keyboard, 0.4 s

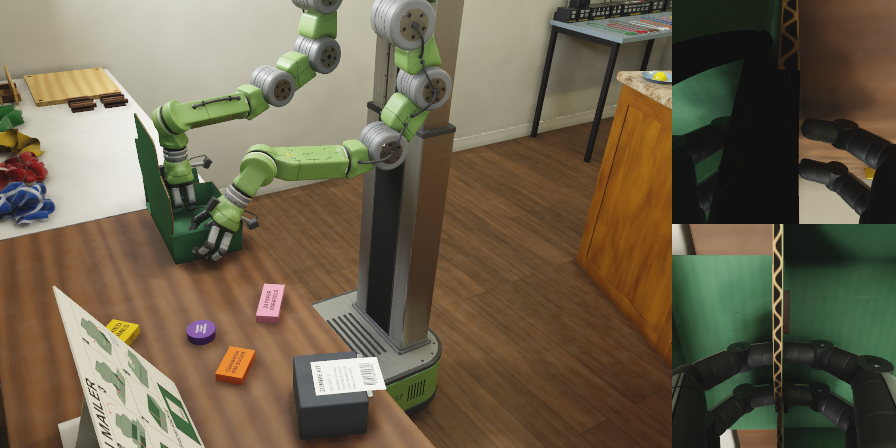R -385 794 1433, 0 100 0, 48 0 -88, 0, tips 19 -8 130, 18 5 130, -18 5 129, -18 -10 129. L -298 781 1208, -58 77 -27, 43 1 -90, 24, tips 18 20 131, 18 -20 130, -18 -20 130, -18 20 130. Base. Camera 800, 2 50 87, 100 -3 0

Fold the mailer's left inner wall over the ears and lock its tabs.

R> a1 f1 s1 thumb 0 0 1 index 0 1 2 middle 1 0 -1 L> a3 r30 i3 l6 z8 thumb 0 1 1 index 0 -1 0 middle 0 -1 0 ring 0 1 0
